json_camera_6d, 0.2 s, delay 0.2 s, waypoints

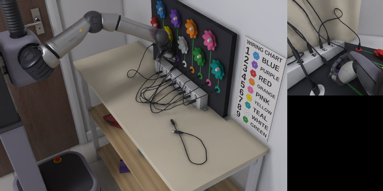R 147 -166 1656, 71 54 46, -44 -18 88, 0, tips 15 33 91, 16 43 92, 5 37 62, -8 34 55. Base. Camera 1013, -6 -79 -62
{"arm": {"position": [0.147, -0.166, 1.656], "rotation": [-0.554, 0.825, -0.110, -0.441, -0.179, 0.879], "gripper": 0.000, "thumb": [0.015, 0.033, 0.091], "index": [0.016, 0.043, 0.092], "middle": [0.005, 0.037, 0.062], "ring": [-0.008, 0.034, 0.055]}, "base": [0.000, 0.000, 0.000]}

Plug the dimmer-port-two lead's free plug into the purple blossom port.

{"arm": {"position": [0.148, -0.168, 1.654], "rotation": [-0.553, 0.826, -0.106, -0.439, -0.182, 0.880], "gripper": 0.000, "thumb": [0.016, 0.035, 0.089], "index": [0.017, 0.040, 0.090], "middle": [0.005, 0.037, 0.060], "ring": [-0.008, 0.034, 0.053]}, "base": [0.000, 0.000, 0.000]}
